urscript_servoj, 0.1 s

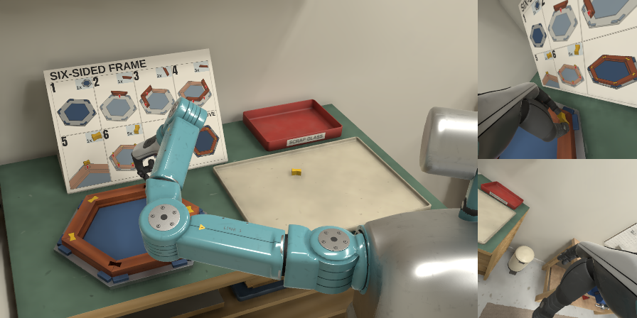R joints 166 68 -80 110 109 -115 47, 371 -333 300, 0 0 -100, 100 0 0, 96, tips 15 -12 123, 21 106 124, 4 106 125. L joints 110 82 -75 94 57 -101 84, 510 591 61, 9 -7 -99, -21 -98 5, 9, tips 15 -31 124, 16 -65 125, 7 -45 63. Torso joints 143. Base. Camera -648 448 891, 83 -4 -56, -3 -100 3
servoj([2.8964, 1.1921, -1.3988, 1.9189, 1.9102, -2.0080, 0.8150]) # right
rq_move(0) # right
set_thumb([0.015, -0.012, 0.123]) # right
set_index([0.021, 0.106, 0.124]) # right
set_middle([0.004, 0.106, 0.125]) # right
servoj([1.9278, 1.4347, -1.3096, 1.6473, 0.9999, -1.7595, 1.4631]) # left
rq_move(232) # left
set_thumb([0.015, -0.031, 0.124]) # left
set_index([0.016, -0.065, 0.125]) # left
set_middle([0.007, -0.045, 0.063]) # left
set_torso([0.143])
set_base([0.000, 0.000, 0.0000])

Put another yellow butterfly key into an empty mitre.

servoj([1.9180, 1.4424, -1.3083, 1.6157, 0.9892, -1.7489, 1.4584]) # left
rq_move(255) # left
set_thumb([0.016, -0.042, 0.121]) # left
set_index([0.017, -0.054, 0.122]) # left
set_base([0.000, 0.000, 0.0003])
